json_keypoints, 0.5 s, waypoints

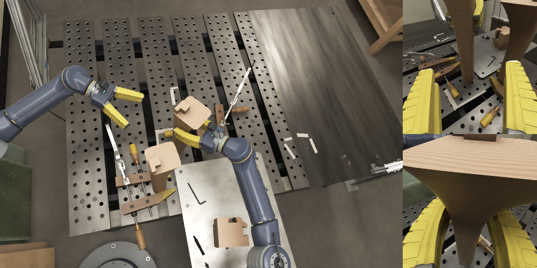R 736 -51 326, 16 96 -24, 98 -18 -6, 61. L 714 131 302, 2 -95 -30, -100 -5 7, 105. Camera 343 -154 1198, 41 3 -91, 37 -92 14
{"right": {"points": [716.9, -166.0, 355.1, 696.5, -43.8, 328.3, 776.3, -58.7, 323.2]}, "left": {"points": [711.5, 245.2, 337.9, 652.4, 127.7, 306.4, 776.6, 133.8, 297.2]}}

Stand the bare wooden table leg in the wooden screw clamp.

{"right": {"points": [795.1, -218.6, 377.3, 848.3, -110.5, 350.0, 892.7, -149.3, 346.6]}, "left": {"points": [711.0, 245.2, 338.3, 651.9, 127.8, 306.7, 776.0, 133.8, 297.7]}}
